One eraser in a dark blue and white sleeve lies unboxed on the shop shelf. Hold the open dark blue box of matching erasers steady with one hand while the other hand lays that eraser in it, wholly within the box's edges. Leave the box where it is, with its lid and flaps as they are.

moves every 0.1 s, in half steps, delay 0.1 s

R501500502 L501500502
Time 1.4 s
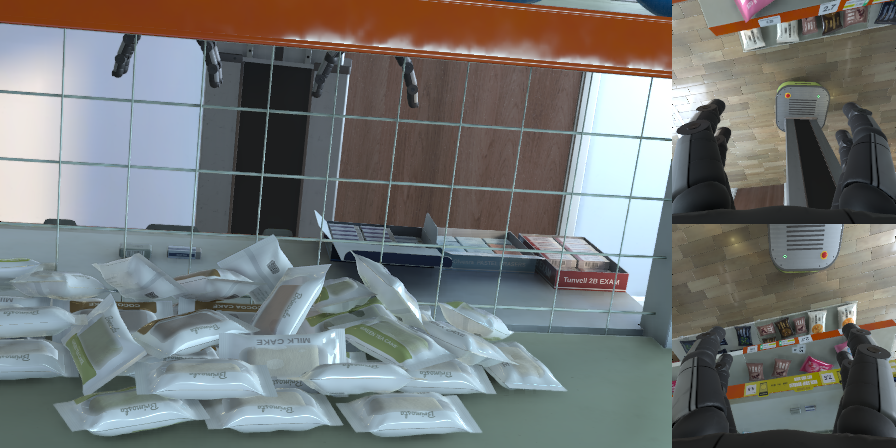C516 R445568679500600500600500497126t518426647i518574647m482574647r482426647e433533750 L521568680500600500400500503126t518574647i518426647m482426647r482574647e532533750

R501502502 L501502502
R501508502e500510500 L499508503e500510500
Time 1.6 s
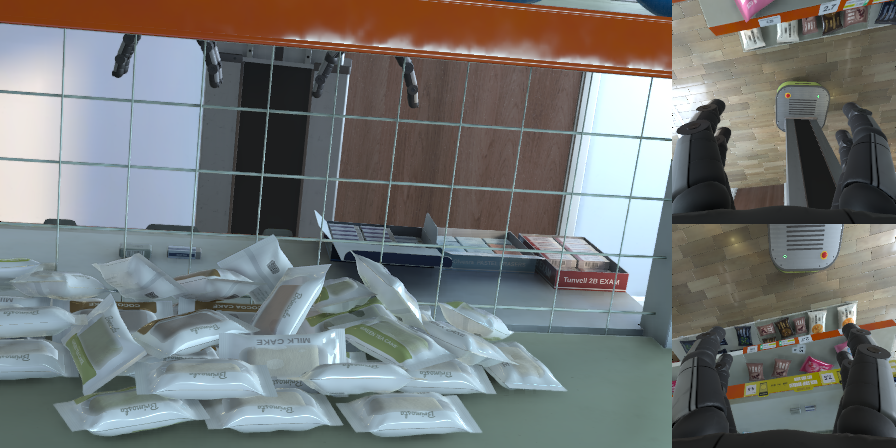C516 R445568679500600500600500497126t518426647i518574647m482574647r482426647e433533750 L521569680500600500400500503126t518574647i518426647m482426647r482574647e532533750

R499518503e500520500 L498518501e500520500
R499528503e500530500 L500528500e500528500
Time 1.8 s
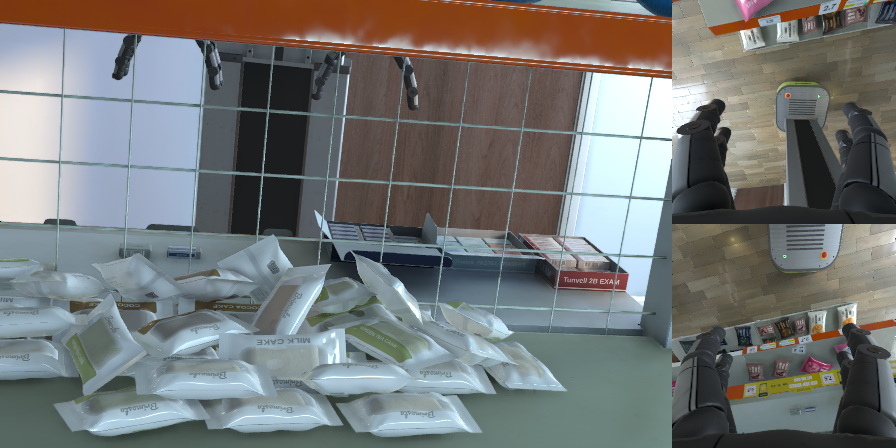C516 R445570679500600500600500497126t518426647i518574647m482574647r482426647e433534750 L521570680500600500400500503126t518574647i518426647m482426647r482574647e532534751

R500536500e500536500 L501536502e500536500
R500544500e500544500 L501544502e501546502
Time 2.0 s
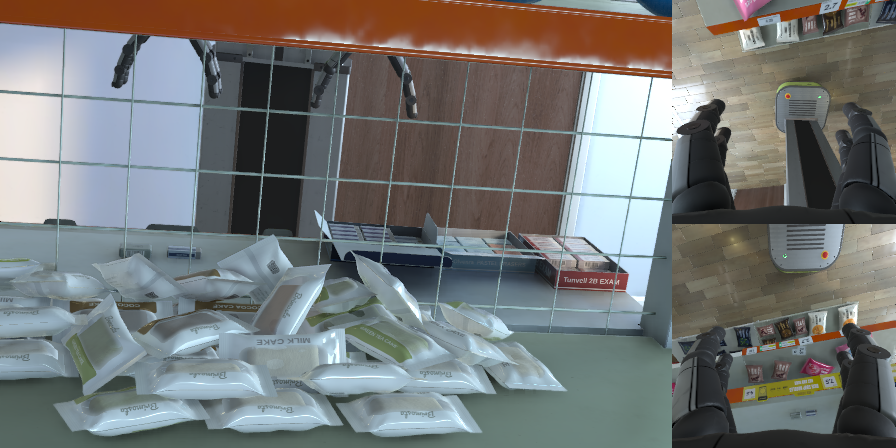C516 R445573679500600500600500497126t518426647i518574647m482574647r482426647e433538750 L521574679500600500400500503126t518574647i518426647m482426647r482574647e532537750

R499552503e501552502 L501552502e500552500
R501550502e501550502 L501550502e500550500
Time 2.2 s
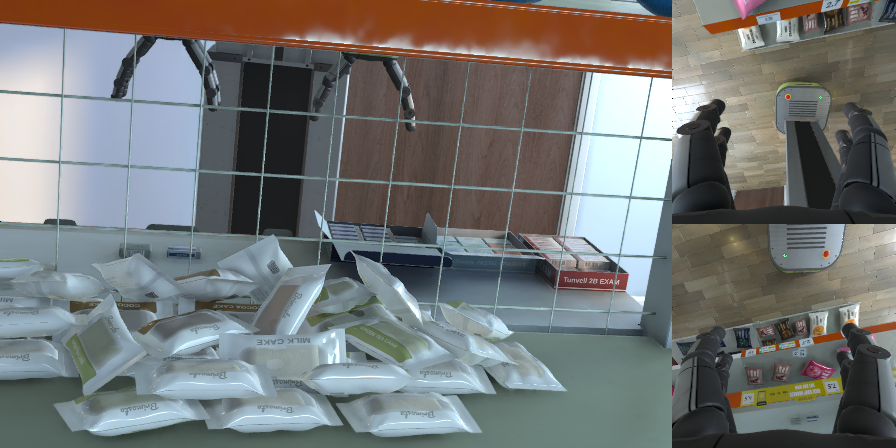C516 R445579679500600500600500497126t518426647i518574647m482574647r482426647e433542750 L521579680500600500400500503126t518574647i518426647m482426647r482574647e532542750

R500546500e500546500 L499546503e500546500
R501542502e500542500 L498542501e500542500
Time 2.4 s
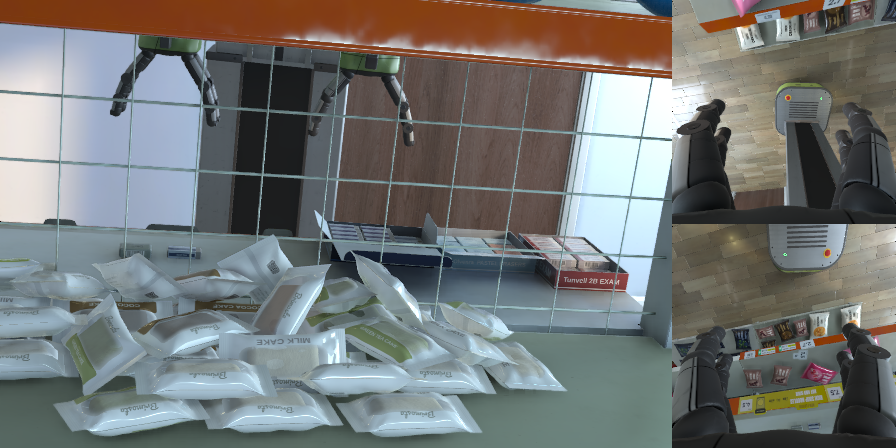C516 R445585679500600500600500497126t518426647i518574647m482574647r482426647e433548750 L521585680500600500400500503126t518574647i518426647m482426647r482574647e532548751

R501540502e500542500 L500540500e500540500
R501540502e500542500 L501540502e500542500
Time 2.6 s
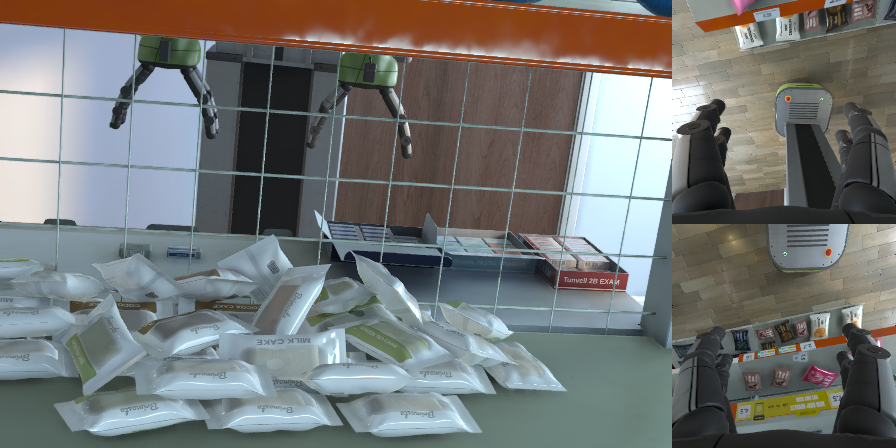C516 R445588679500600500600500497126t518426647i518574647m482574647r482426647e433553750 L521588680500600500400500503126t518574647i518426647m482426647r482574647e532553751

R499542503e500544500 L501542502e501544502
R498542501e500544500 L501544502e500544500
